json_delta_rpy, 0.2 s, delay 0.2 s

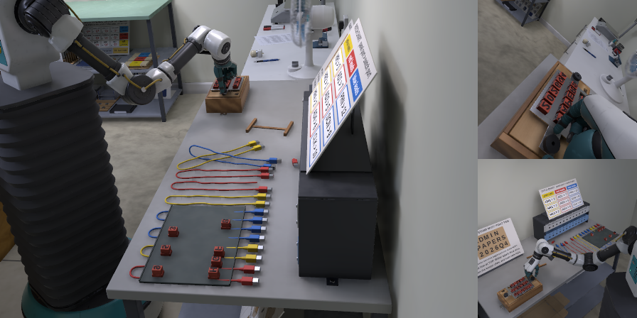R 559 -290 931, 0 -1 -100, 77 64 -1, 19, tips 16 23 124, 15 71 125, 6 44 74, -10 41 66, -21 39 59. Base. Camera -581 -1591 1570, 59 65 -48, 71 -70 -7

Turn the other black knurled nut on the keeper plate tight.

{"arm": {"position": {"x": 0.9, "y": 0.0, "z": -1.9}, "rotation": {"roll": 0.1, "pitch": -0.2, "yaw": 14.2}, "grip": 0.19}}
